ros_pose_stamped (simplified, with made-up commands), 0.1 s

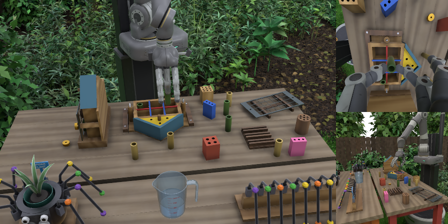R 422 -70 163, 8 -2 -100, 93 -35 8, 18, tips 0 -23 175, 30 97 175, 0 18 177, -30 95 176. Base. Camera 1534 -568 863, -76 34 -56, 43 90 -4
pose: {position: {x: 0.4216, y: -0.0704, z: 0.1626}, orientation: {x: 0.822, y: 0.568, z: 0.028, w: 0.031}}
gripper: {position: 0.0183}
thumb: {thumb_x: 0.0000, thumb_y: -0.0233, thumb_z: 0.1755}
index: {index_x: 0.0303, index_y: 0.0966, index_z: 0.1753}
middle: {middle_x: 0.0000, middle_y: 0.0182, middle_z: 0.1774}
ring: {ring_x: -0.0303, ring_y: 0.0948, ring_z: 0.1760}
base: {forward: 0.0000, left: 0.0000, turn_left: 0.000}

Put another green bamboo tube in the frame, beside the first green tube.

pose: {position: {x: 0.3862, y: -0.1047, z: 0.1655}, orientation: {x: 0.821, y: 0.570, z: 0.023, w: 0.030}}
gripper: {position: 0.0033}
thumb: {thumb_x: 0.0000, thumb_y: -0.0140, thumb_z: 0.1726}
index: {index_x: 0.0303, index_y: 0.0955, index_z: 0.1764}
middle: {middle_x: 0.0000, middle_y: 0.0058, middle_z: 0.1728}
ring: {ring_x: -0.0303, ring_y: 0.0943, ring_z: 0.1762}
